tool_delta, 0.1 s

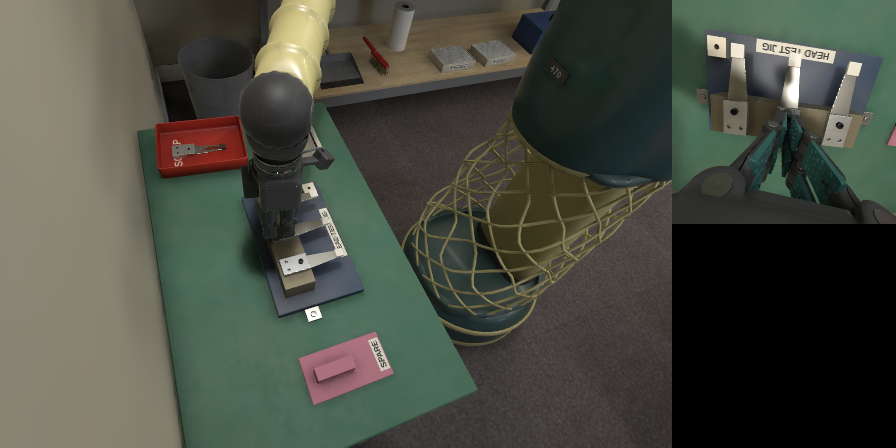R -37 532 366, -1 100 -1, 21 0 -98, 7. Camera 605, 9 81 57, 99 -11 0

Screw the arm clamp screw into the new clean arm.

R503494500501501552499
